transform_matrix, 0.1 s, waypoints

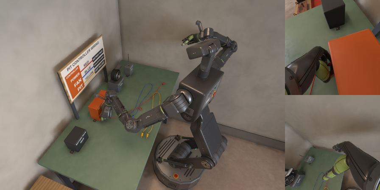R 343 -318 1249, 63 46 -62, 43 -88 -22, 96, tips 15 -12 123, 21 106 124, 4 106 125, -13 107 122, -28 104 102. L 538 414 848, 39 -13 -91, 47 -82 32, 1, tips 16 -35 106, 19 -56 108, 7 -45 63, -10 -43 55, -22 -42 50. Base. Camera -262 901 1963, 46 -54 -70, -76 -65 1
right matrix: 0.648 0.429 0.629 0.343 0.130 -0.876 0.464 -0.318 0.750 -0.219 -0.624 1.249; gripper: 0.096; thumb: 0.015 -0.012 0.123; index: 0.021 0.106 0.124; middle: 0.004 0.106 0.125; ring: -0.013 0.107 0.122; little: -0.028 0.104 0.102
left matrix: 0.790 0.474 0.390 0.538 0.557 -0.821 -0.129 0.414 0.259 0.319 -0.912 0.848; gripper: 0.001; thumb: 0.016 -0.035 0.106; index: 0.019 -0.056 0.108; middle: 0.007 -0.045 0.063; ring: -0.010 -0.043 0.055; little: -0.022 -0.042 0.050
base: 0.000 0.000 0.000

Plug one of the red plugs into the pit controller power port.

right matrix: 0.648 0.429 0.629 0.342 0.131 -0.877 0.463 -0.319 0.750 -0.218 -0.624 1.249
left matrix: 0.787 0.469 0.401 0.547 0.555 -0.821 -0.130 0.416 0.269 0.325 -0.907 0.850; gripper: 0.000; thumb: 0.021 -0.058 0.090; index: 0.024 -0.032 0.091; ring: -0.010 -0.043 0.056
